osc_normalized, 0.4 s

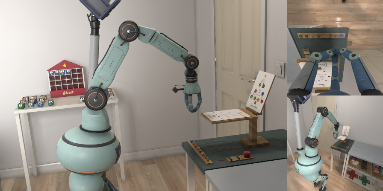R 463 9 1009, 0 0 -100, 35 94 0, 3, tips 0 -7 147, 8 5 147, -11 6 147. Base. Camera 228 -1695 1517, -1 97 -24, 100 -1 -7

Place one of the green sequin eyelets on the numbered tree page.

[0.493, 0.032, 0.045, -0.011, -0.013, 0.000, 1.00, 0.000, 0.000, 0.000, 0.000, 0.000, 0.000, 0.000, 0.000, 0.000, 0.000, 0.000, 0.000]
